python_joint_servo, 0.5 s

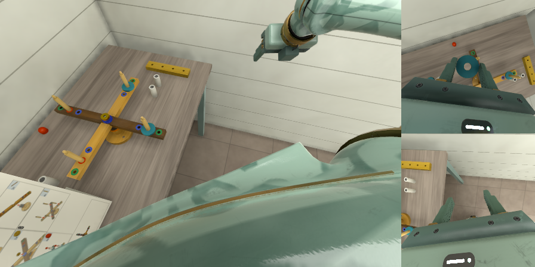R joints 79 83 -76 134 90 -98 -77, 412 -380 317, 47 -17 -86, -35 -94 -1, 68. L joints 82 51 -65 93 92 -109 -89, 590 347 364, 47 17 -86, 34 -94 0, 49. Torso joints 420. Base. Camera 99 -25 638, 43 -18 -89, -39 -92 0
right.servo_j([1.383, 1.453, -1.320, 2.339, 1.568, -1.702, -1.351])
right.gripper.move(0.068)
left.servo_j([1.427, 0.883, -1.133, 1.620, 1.612, -1.903, -1.554])
left.gripper.move(0.049)
torso.move(0.420)
base.move(0.000, 0.000, 0.000)

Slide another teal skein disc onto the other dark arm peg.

right.servo_j([1.382, 1.453, -1.320, 2.335, 1.567, -1.699, -1.355])
left.servo_j([1.428, 0.880, -1.134, 1.619, 1.611, -1.904, -1.553])
left.gripper.move(0.039)
base.move(-0.005, 0.032, -0.130)
